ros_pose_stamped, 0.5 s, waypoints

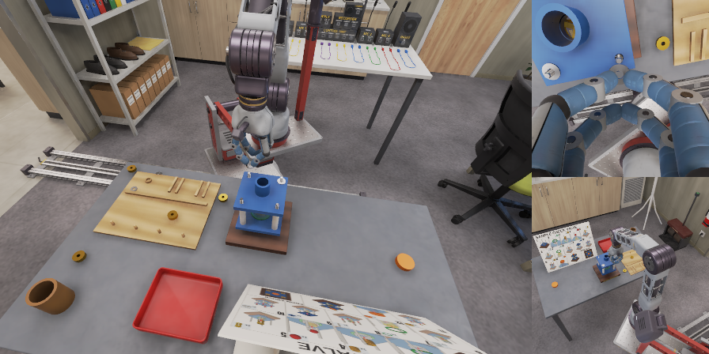R 639 -217 1003, 0 -1 -100, -71 -71 0, 4, tips 18 -9 147, 18 11 147, -18 7 146, -18 -5 146. Base. Camera 1062 -397 1422, -60 31 -73, 43 90 4
pose: {position: {x: 0.6385, y: -0.2169, z: 1.0028}, orientation: {x: 0.924, y: -0.383, z: 0.001, w: 0.003}}
gripper: {position: 0.0043}
thumb: {thumb_x: 0.0184, thumb_y: -0.0093, thumb_z: 0.1467}
index: {index_x: 0.0184, index_y: 0.0109, index_z: 0.1467}
middle: {middle_x: -0.0184, middle_y: 0.0065, middle_z: 0.1456}
ring: {ring_x: -0.0184, ring_y: -0.0047, ring_z: 0.1456}
base: {forward: 0.0000, left: 0.0000, turn_left: 0.000}

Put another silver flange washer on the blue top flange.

pose: {position: {x: 0.6398, y: -0.2160, z: 1.0012}, orientation: {x: 0.924, y: -0.383, z: -0.001, w: -0.001}}
gripper: {position: 0.0000}
thumb: {thumb_x: 0.0183, thumb_y: -0.0001, thumb_z: 0.1428}
index: {index_x: 0.0184, index_y: -0.0029, index_z: 0.1408}
middle: {middle_x: -0.0184, middle_y: -0.0046, middle_z: 0.1405}
ring: {ring_x: -0.0184, ring_y: 0.0067, ring_z: 0.1406}
base: {forward: -0.0001, left: -0.0001, turn_left: 0.000}
